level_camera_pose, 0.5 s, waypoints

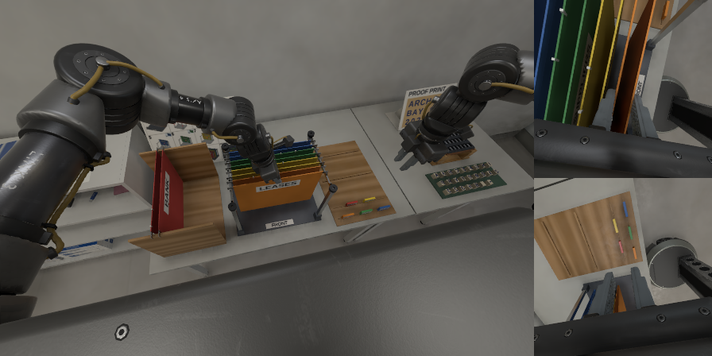R 412 514 362, 0 100 0, 20 0 -98, 24. L 33 595 362, 34 94 6, 19 0 -98, 24. Base. Head -12 59. Camera 858, 0 86 51, 100 0 0
R603629340500600500520500402024 L508649340534594506519500402024 B500500500 E500500

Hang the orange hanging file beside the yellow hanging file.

R603628340 L508649340534594506519500402039
